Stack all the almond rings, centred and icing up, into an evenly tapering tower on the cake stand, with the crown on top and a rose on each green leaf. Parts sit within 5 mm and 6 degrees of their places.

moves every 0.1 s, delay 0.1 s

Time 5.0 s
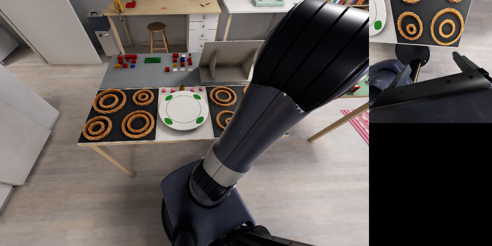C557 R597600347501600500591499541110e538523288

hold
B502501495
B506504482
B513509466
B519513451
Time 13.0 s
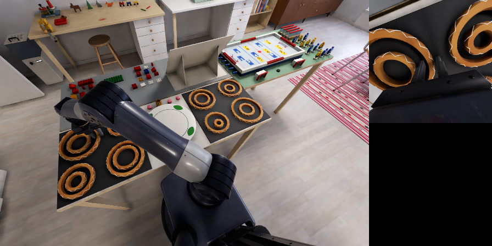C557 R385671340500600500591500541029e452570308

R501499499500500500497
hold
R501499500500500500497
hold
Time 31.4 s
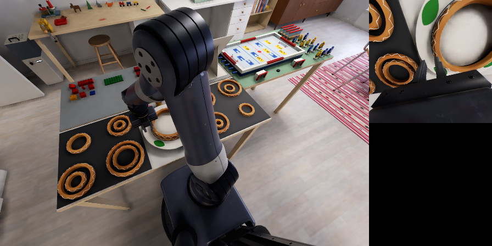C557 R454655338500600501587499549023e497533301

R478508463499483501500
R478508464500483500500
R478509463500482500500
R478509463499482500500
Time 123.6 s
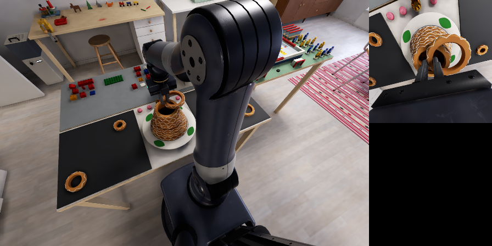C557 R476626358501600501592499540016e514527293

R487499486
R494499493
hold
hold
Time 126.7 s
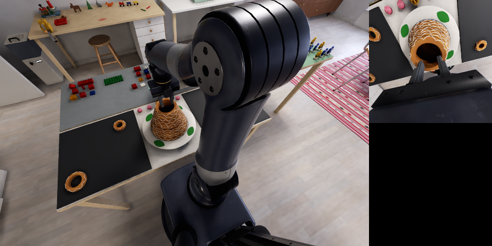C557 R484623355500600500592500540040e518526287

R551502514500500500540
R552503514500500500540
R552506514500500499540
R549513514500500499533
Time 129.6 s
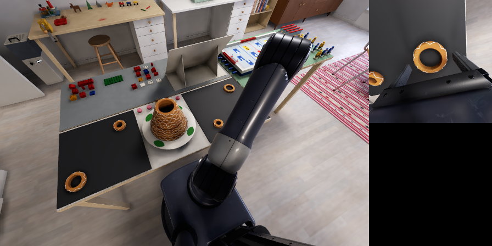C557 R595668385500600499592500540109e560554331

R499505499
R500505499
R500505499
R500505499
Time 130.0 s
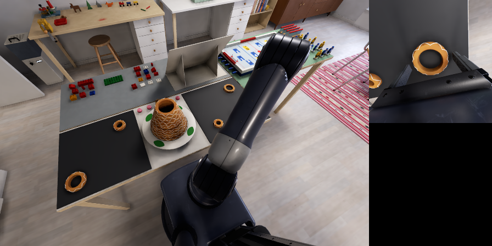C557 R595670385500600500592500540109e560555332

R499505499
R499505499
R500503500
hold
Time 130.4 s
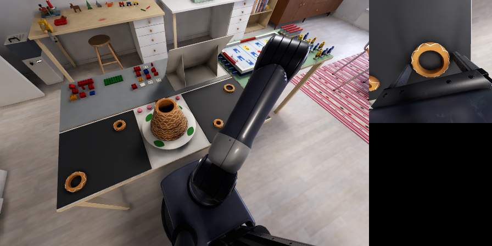C557 R595673385500600500592500540109e561556332

hold
R499499499500500500497
hold
hold
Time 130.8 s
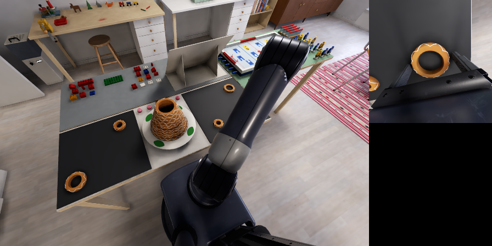C557 R595673385500600500592500540106e561556333

R500500500500500500497
hold
R500499499500500500497
hold
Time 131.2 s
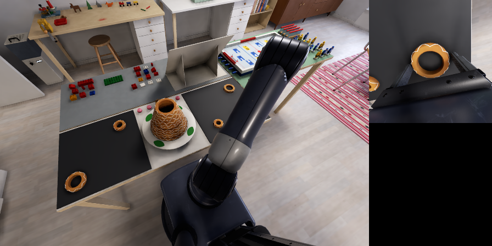C557 R595673385500600500592500540100e561556333

R499499499500500500497
hold
R500500500500500500497
hold
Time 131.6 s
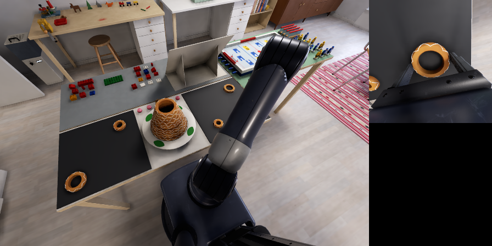C557 R595673385500600500592500540094e561556333

R500499499500500500497
hold
R499499500501500500497
hold
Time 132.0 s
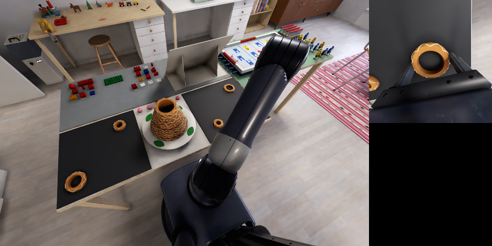C557 R595673385500600500592500540091e561556333

R500499499
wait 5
R499499499
hold
hold
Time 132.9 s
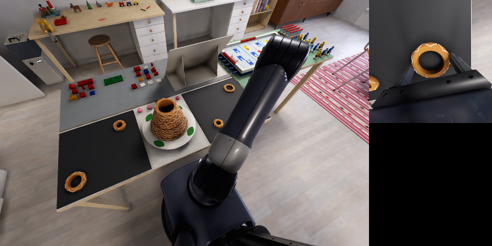C557 R595673385500600501592500540091e561556332

hold
R499492500
R499484499499500500500
R499479499
R500478499
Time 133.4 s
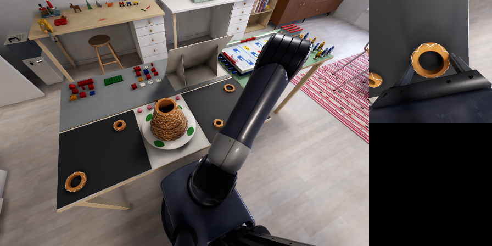C557 R595668385500600500592500540091e560554331

R500479500
R500483500
R499490499
hold
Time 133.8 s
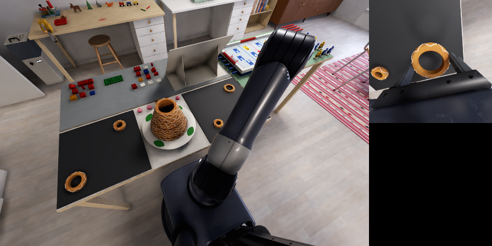C557 R595660385500600500592500540091e558551328

hold
hold
R491496498500500499500
R481491495
R470485492
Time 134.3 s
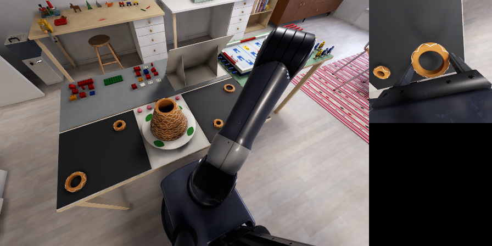C557 R592659384500600500592500540091e557549327

R463482489
R458480488
R456479488
R455479488
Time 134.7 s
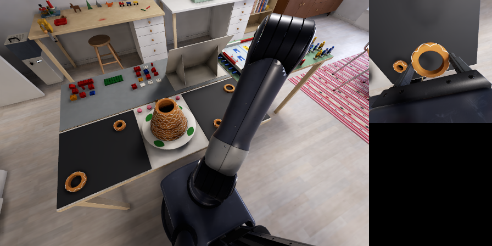C557 R576651380501600500592499540091e547541321

R455479487
R456479487
R455479488
R456479488
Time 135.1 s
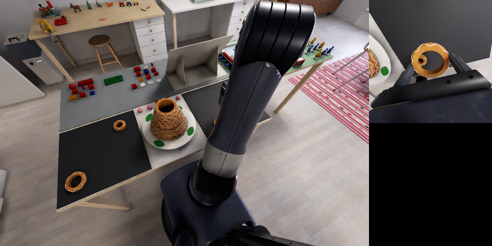C557 R556642375501600500592499540091e536533311

R456479488
R456479488
R456479488
R456479488
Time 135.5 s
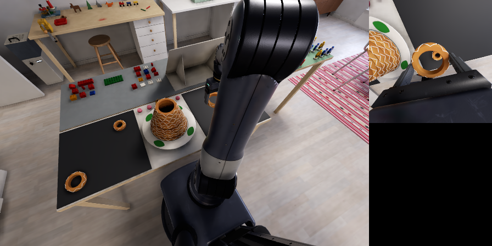C557 R536633370501600500592499540091e528528300

R456479489
R455482489
R454486488500500500500
R453491488
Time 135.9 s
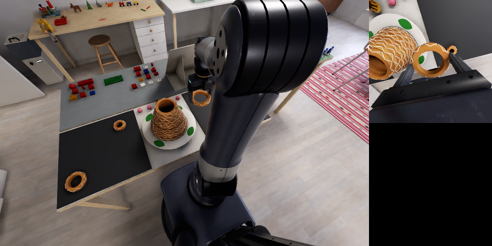C557 R517625365501600500592499540091e523526291

R452495488
R452498488
R453498488
R457498489
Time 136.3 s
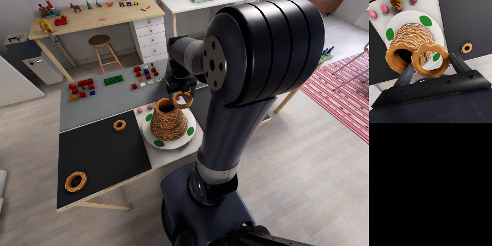C557 R495623359501600500592499540091e520526288

R463499491
R472499494
R482499496
R491500498
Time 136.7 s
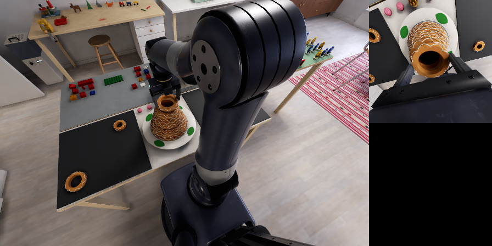C557 R481622356501600500592499540091e517526288

hold
hold
hold
hold
hold
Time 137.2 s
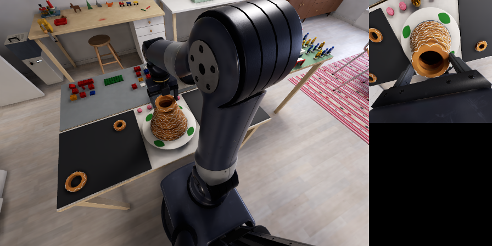C557 R479622355500600500592500540091e516526289

R501499500
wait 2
R501500500
hold
R501501500
R501506500
R501510500
R501509500
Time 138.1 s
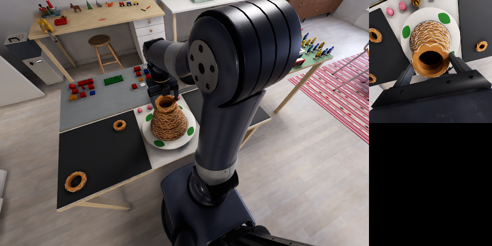C557 R479623356500600500592500540091e516526289

R501506500
hold
hold
R501500500500500500508
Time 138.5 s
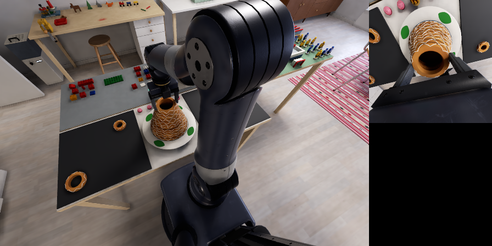C557 R480626356500600500592500540091e515526291

hold
hold
hold
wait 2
R500489499
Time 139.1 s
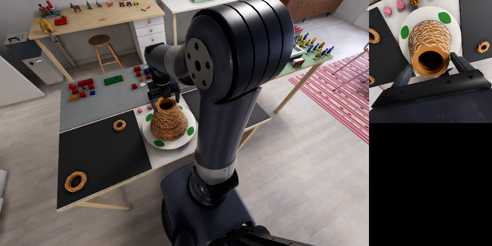C557 R480627356500600500592500540099e515526291

R498480497
R484482488
R469491477
R461498471
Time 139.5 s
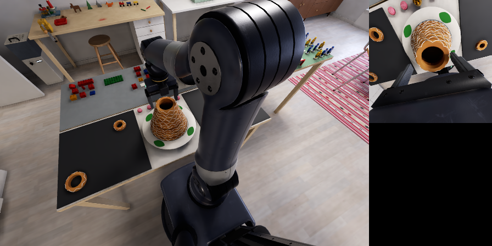C557 R476621353500600500592500540099e516526287

R460501470
R460504471
R460507471
R461513471
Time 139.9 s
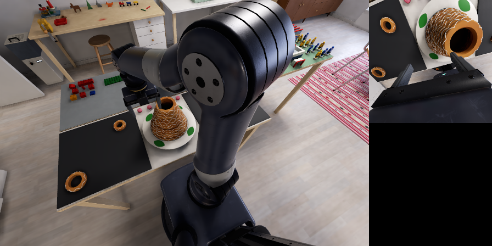C557 R459621340501600500592499540099e513526286

R462519472
R462522473
R464522474
R464522473500500501500
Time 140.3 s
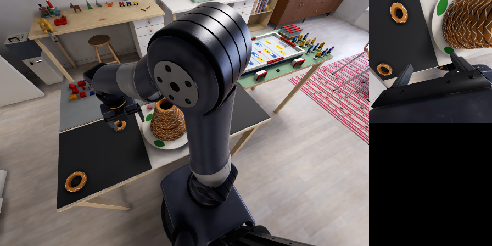C557 R441628328501600500592499540099e504528288

R464522473
R463522473
R463522473
R463522474
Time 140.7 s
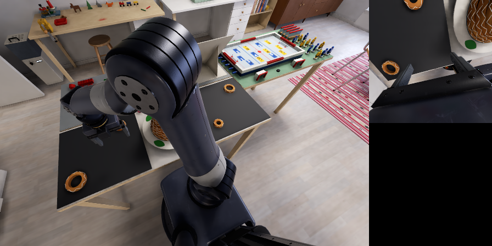C557 R425638316501600500592499540099e490532289

R464522474
R464522473
R463521473
R463521473
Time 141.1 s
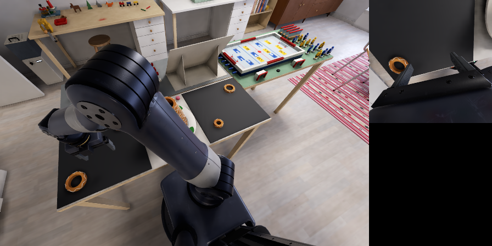C557 R409648304500600500592500540099e476540287

R463522473
R464522473
R464521473
R468518476
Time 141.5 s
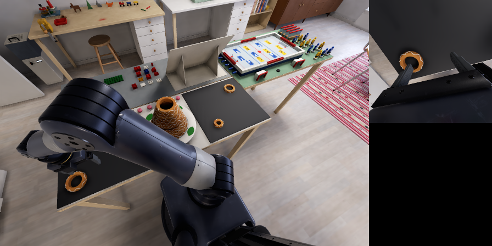C557 R392658292500600500592500540099e461550283

R473516480
R480512485
R487508490
R494503495
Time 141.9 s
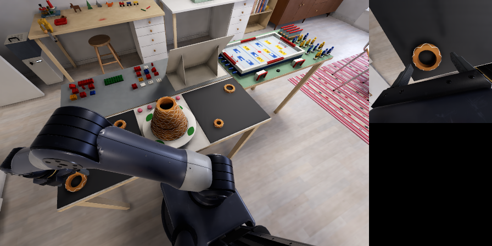C557 R380666283500600500592500540099e452561279

R498500499501500500500
hold
hold
hold
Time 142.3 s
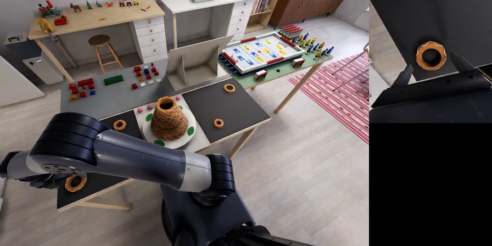C557 R378667281500600501592499540099e450563278

hold
hold
R502499500
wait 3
R501500501
R501502502
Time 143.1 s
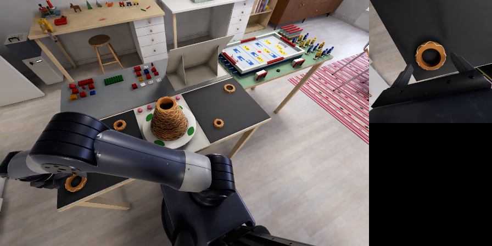C557 R378666282500600501592499540099e450563278

R501504502499500501500
R501505501
R501505501
R501505500
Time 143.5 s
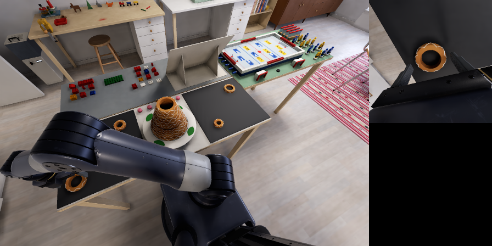C557 R378668282500600500592501540099e450563279

R501505500
R501505500
R501505500
R501505500
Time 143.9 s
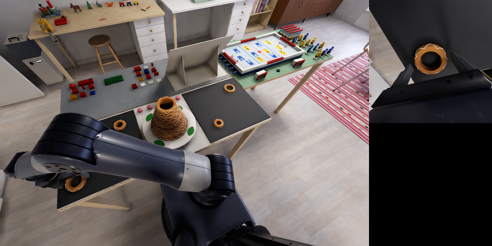C557 R378671282500600500592501540099e449564279

R501504500
hold
hold
R501499500500500500497
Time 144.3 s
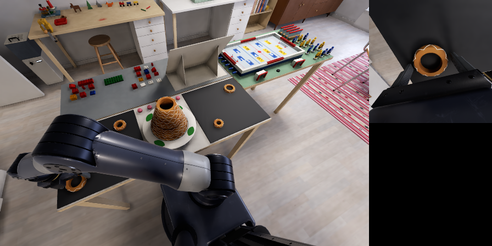C557 R378673282500600500592500540099e448565279

hold
R501499500500500500497
hold
R501499500500500500497
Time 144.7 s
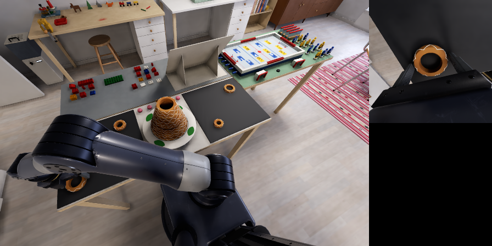C557 R378673282500600500592500540093e448565279

hold
R501499500500500500497
hold
R501499500500500500497
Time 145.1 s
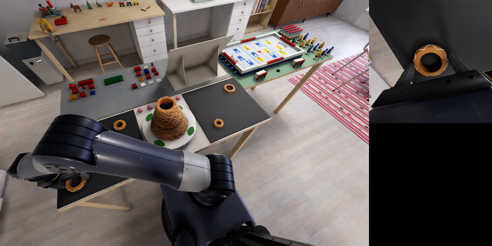C557 R378673282500600500592500540087e448565279

hold
R501500500500500501497
hold
R501500500500500500500
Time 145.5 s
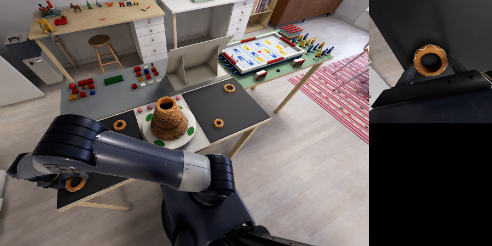C557 R378673282500600500592501540084e448565279

hold
hold
R501492500
R501484500
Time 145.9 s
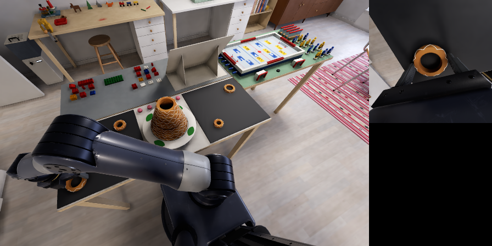C557 R378673282500600500592500540084e448565279

R501478500
R500477501
R500479501
R501484500
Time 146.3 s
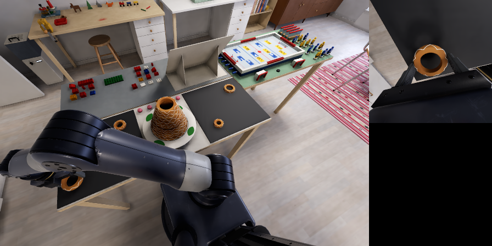C557 R378664282500600500592500540084e451561279

R501490500
R501496500
hold
hold
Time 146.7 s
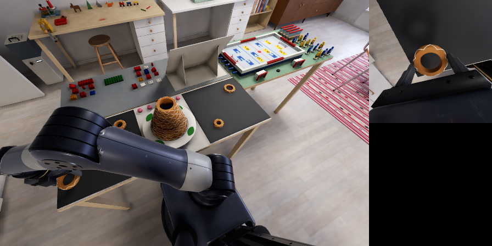C557 R378660282500600500592500540084e453560279

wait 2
R509495505
R518490512
R526484519
R533481523
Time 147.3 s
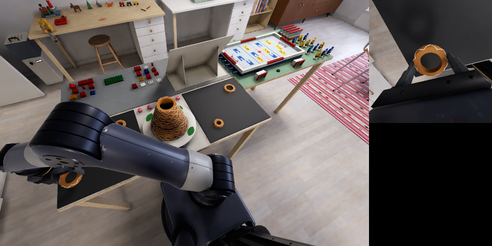C557 R382658285500600500592501540084e456556280

R538478526
R540478527
R541478528
R541478529
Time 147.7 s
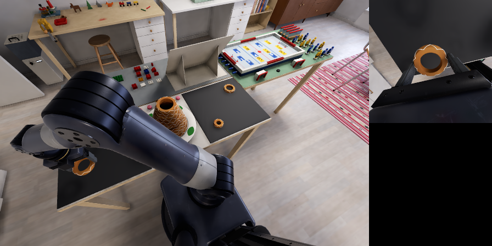C557 R397650296499600500592501540084e468545284

R539478528
R539478527
R540478528
R540478528
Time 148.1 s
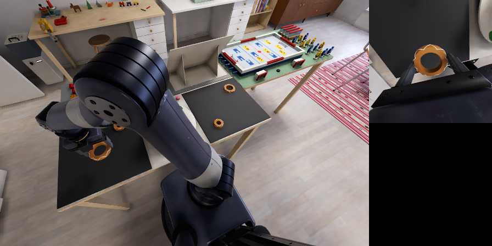C557 R414640308499600500592501540084e483535288

R540478528
R540477528
R540478528
R540478528
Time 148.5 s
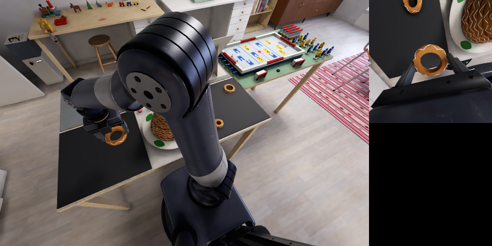C557 R431630321499600500592501540084e498529288

R540479528
R540480528
R542485529
R542492530
